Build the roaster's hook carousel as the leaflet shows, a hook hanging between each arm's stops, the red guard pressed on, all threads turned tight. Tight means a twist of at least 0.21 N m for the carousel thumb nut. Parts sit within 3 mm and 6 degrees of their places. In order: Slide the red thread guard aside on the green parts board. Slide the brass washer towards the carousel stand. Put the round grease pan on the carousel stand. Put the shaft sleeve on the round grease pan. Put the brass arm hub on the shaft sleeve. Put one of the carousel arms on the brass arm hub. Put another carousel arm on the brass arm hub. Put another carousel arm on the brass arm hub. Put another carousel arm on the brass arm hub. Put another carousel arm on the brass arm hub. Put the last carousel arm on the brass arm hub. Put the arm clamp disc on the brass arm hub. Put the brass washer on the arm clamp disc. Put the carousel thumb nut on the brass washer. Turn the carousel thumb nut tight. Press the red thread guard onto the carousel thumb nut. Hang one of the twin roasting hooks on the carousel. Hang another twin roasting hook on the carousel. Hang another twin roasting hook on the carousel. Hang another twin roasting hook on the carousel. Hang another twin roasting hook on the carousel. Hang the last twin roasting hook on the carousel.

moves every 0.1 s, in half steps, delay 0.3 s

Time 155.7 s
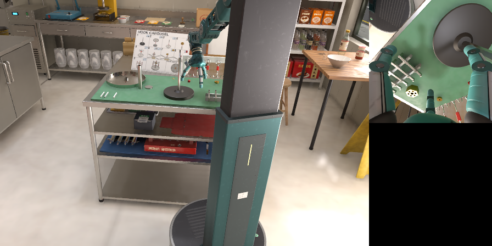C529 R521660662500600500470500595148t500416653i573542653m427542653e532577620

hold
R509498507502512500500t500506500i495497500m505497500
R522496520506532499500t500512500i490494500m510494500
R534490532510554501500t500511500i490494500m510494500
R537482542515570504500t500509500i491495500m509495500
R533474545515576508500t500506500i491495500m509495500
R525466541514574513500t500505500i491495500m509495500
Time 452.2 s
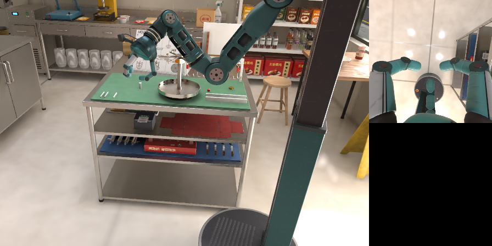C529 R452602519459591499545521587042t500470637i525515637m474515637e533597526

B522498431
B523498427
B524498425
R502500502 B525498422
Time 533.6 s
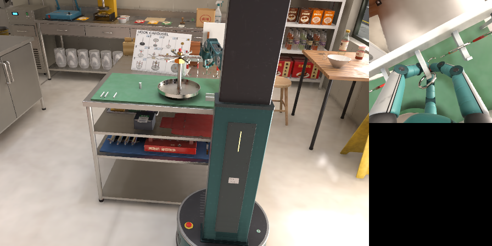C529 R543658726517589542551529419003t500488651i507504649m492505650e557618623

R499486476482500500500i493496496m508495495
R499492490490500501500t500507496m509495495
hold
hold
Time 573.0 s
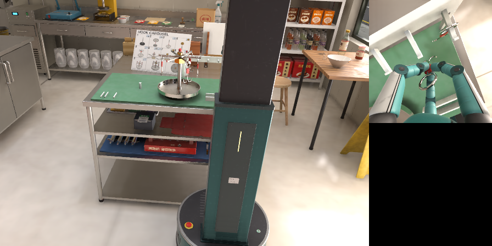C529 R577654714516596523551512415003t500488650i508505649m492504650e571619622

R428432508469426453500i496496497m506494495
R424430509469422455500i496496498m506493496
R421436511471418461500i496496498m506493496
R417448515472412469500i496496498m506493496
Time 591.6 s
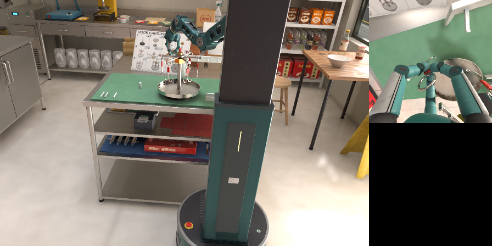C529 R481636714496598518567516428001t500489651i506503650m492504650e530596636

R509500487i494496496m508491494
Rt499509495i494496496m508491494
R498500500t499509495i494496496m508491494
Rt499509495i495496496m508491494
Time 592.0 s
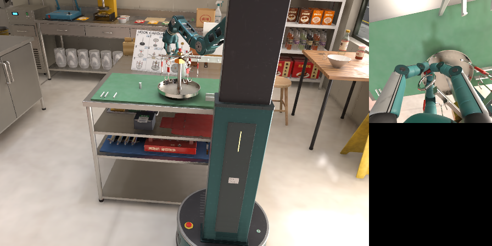C529 R483637704504599516572508431001t500489651i506503650m492504650e529601631

R503500492498498498500t499509495i495496496m508491494
R510500479t499509495i495496497m508491494
R513500470498498500500t499509495i495496497m508491494
R514500466t499509495i495496497m508491494
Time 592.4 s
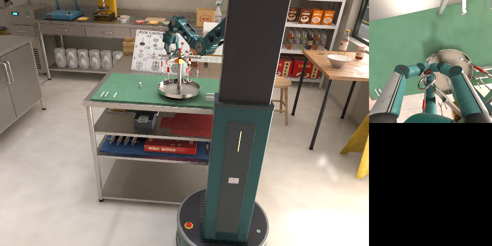C529 R483637704505599515572507431001t500489651i506503650m492504650e529601631

R513502474500492498500i494496497m508491494
R509506487500482498500i495496497m508491494
R504508498498480500500i495496497m508491494
Rt499509495i495496496m508491493
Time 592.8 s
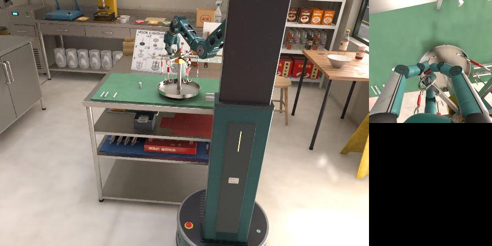C529 R485637698505599514573506432002t500489651i506504650m492504650e531605628

Rt499509495i495496496m508491493
Rt499509495i495496497m508490494
Rt499509495i495496497m508490494
Rt499509495i495496497m508490494
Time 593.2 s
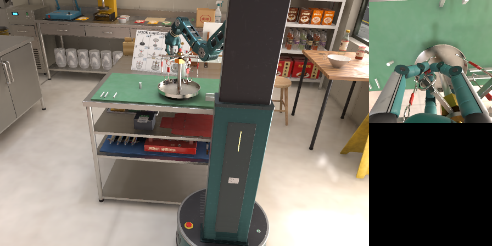C529 R486638696504599514580506441002t500489651i506504650m492504650e533607627

Rt499509495i495496497m508490494
R502498500t499509495i495496497m508490494
Rt499509495i495496497m508490494
R502500498t499509495i495496497m508490493
Rt499509495i495496497m508490493
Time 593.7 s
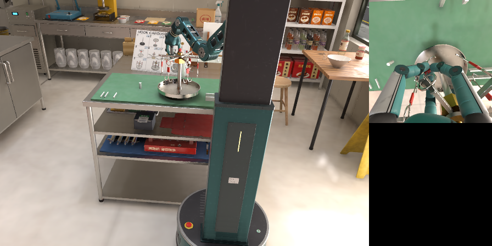C529 R486638696504599514580506441002t500489651i506504650m492505650e533607627

Rt499509495i495496497m508490493
Rt499509495i495496497m508490494
R500500502500496498500t499509495i495496497m508490494
R500502502500494496500t499509495i495496497m508490494
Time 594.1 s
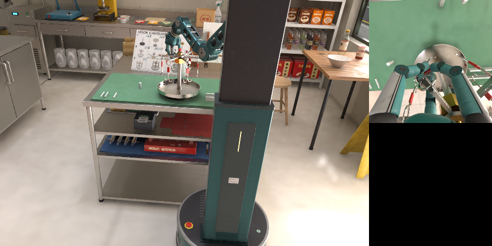C529 R486638696503599514580506441002t500489651i506504650m492504650e533607627

R500506502t499509495i495496497m508490493
R500508500t499509495i495496497m508490493
R502506500t499509495i495496497m508490493
Rt499507497i497497498m506493496
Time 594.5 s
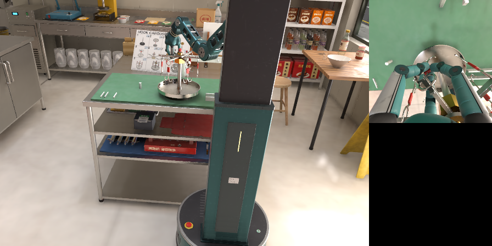C529 R486638696505599514582504443002t500489651i506504650m492505650e533606627

Rt500502499i499499499m502497499
Rt500499500i501500500m499500500
Rt500499500i501501500m499501500
Rt500499500i502501500m498501500
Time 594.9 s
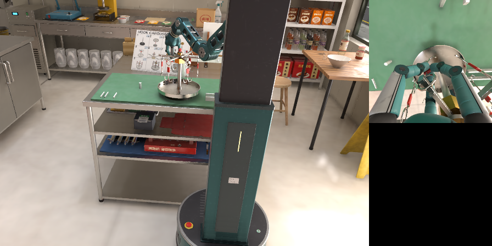C529 R486639696505599514582504443002t500489651i506504650m492504650e533607627

Rt500498500i502501500m498501500
Rt500494500i507504501m494503500
Rt500487501i513507502m488507501
Rt500483501i517510502m484509502
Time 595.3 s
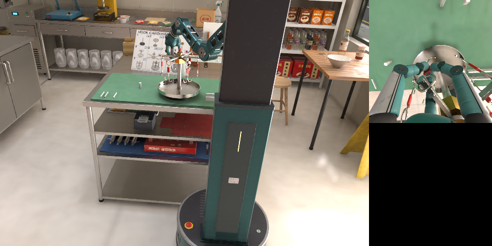C529 R486640696505599514582504443005t500487651i507504650m490506650e533607627

Rt500486501i515509502m486508502
Ri510506501m491505501
hold
Rm498501500
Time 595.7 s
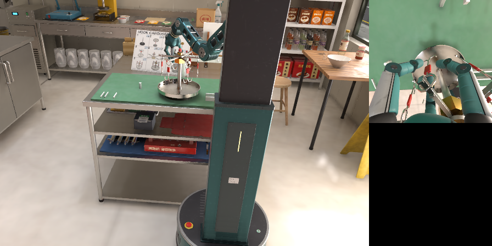C529 R486640696505599514582504443037t500471652i522513652m477513652e533607627

hold
R498498498
R494488497
R489476495
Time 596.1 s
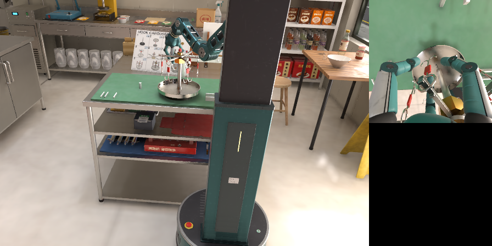C529 R486640696505599514582504443051t500466653i529517653m471517652e533607627

R491456495
R496440496
R498428498
R502422500498500500500t500498500i502501500m498501500
